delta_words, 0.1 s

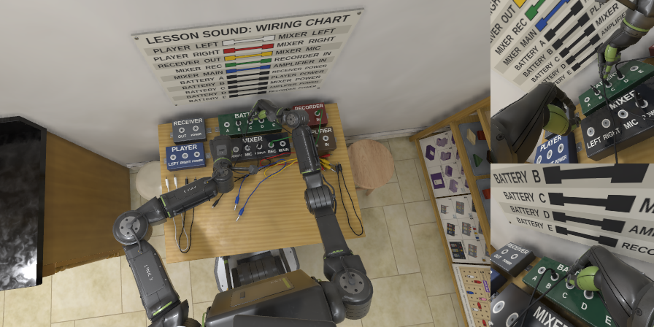R 24 1049 422, -61 78 -17, -29 -1 96, 0, tips 17 43 125, 19 54 127, 6 45 63, -10 43 56, -22 42 51. L -75 997 289, -4 95 31, 11 31 -94, 6, tips 15 -32 124, 15 -62 126, 6 -43 74, -10 -40 66, -22 -39 60. Base. Camera 1965, 0 98 21, 100 0 0

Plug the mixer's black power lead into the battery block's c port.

R right 2 down 16 near 3 tipnear 1 tipright 1t500517494i501480492m500500500r500500500l501500501 L down 1 away 1 tipaway 0 open 1t500500500i500500500m500500500r500500500l500500499 B500500500
